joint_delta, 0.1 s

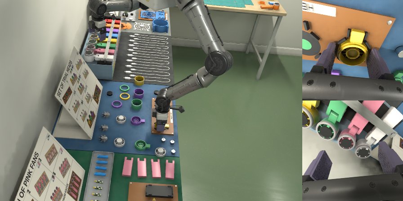R joints -40 6 0 140 0 -100 0, 150 -261 247, 0 -7 -100, -7 99 -7, 94. L joints -9 53 -58 94 24 -45 14, 151 357 27, 0 0 -100, 63 78 0, 64. Torso joints 640. Base. Camera 1015 1210 1182, -52 -57 -64, -78 62 9

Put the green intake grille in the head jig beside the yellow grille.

L499508502514501493503506 B500500500
